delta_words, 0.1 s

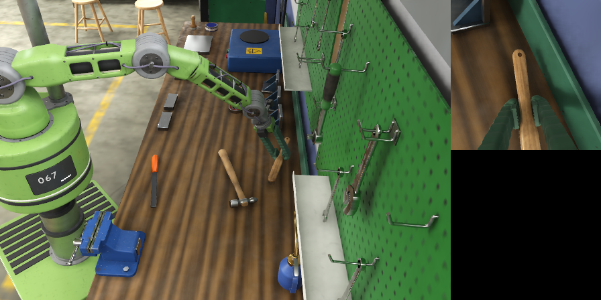R 227 1045 1179, 40 89 20, 88 -32 -34, 20. Camera 1093, 0 66 76, 100 0 0

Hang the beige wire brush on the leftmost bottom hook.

R left 33 up 29 near 5 tipnear 1 cw 4 tipleft 3 close 20
